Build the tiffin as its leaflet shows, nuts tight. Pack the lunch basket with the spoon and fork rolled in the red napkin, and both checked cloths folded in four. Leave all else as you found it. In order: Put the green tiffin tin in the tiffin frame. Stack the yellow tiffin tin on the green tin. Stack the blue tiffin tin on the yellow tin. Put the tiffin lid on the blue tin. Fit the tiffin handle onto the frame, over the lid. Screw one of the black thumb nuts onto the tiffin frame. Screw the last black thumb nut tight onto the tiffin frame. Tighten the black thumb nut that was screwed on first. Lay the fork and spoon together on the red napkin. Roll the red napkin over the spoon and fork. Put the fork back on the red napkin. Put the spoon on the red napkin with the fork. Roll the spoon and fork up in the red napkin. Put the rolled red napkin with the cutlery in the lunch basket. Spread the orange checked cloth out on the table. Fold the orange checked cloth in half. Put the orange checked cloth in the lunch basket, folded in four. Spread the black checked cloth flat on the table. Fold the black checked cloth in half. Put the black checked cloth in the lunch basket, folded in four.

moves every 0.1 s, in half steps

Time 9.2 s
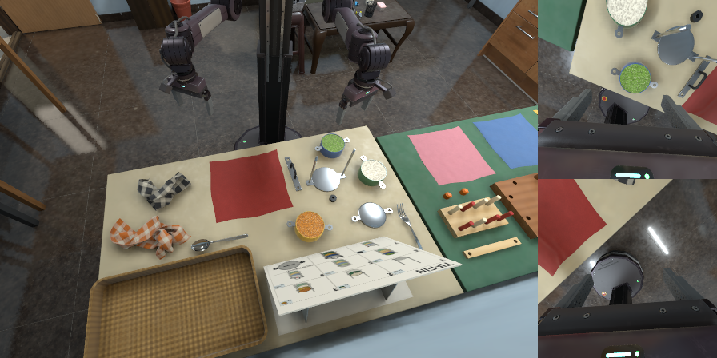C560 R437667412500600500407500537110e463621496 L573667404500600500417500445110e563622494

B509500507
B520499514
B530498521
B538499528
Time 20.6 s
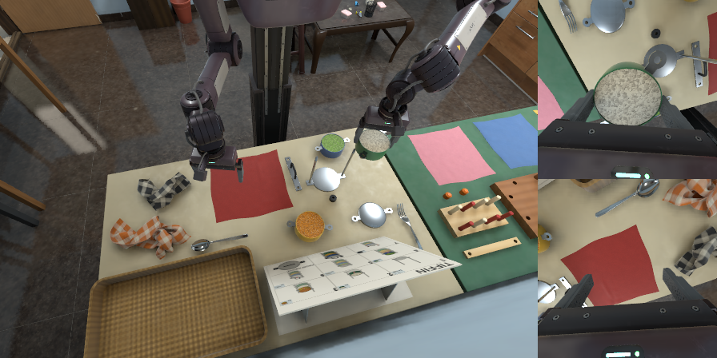C560 R465667341500600500400500510110e467621430 L582664371500600500403500522095e634581422

L445498498500534500500e482504451
L445498496500534500500e481502449
L445496496500534500500e479500448
L445496496500534500500e476498447
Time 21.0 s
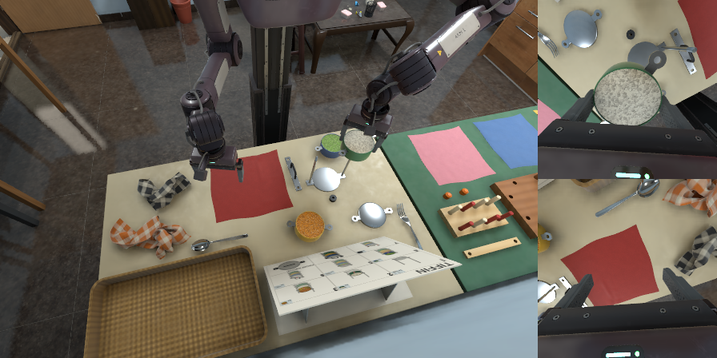C560 R465667341500600500400500510110e467622430 L570664370500600500412500547095e630582411

L443498497500534500500e473496446
L443498497500534500500e473492444
L445496496500534500500e471490445
L450498498500532500500e470488448
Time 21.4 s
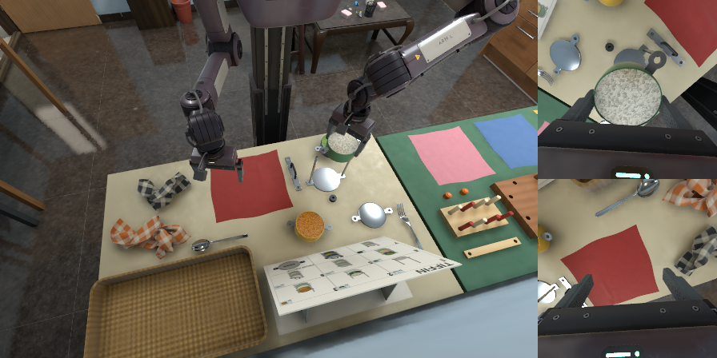C560 R465667341500600500400500510110e467621430 L558664369500600500427500569095e623580399

L469514500500520500500e481488465
L489530501e491490482
L501536502e496490488
L502534504e495492489
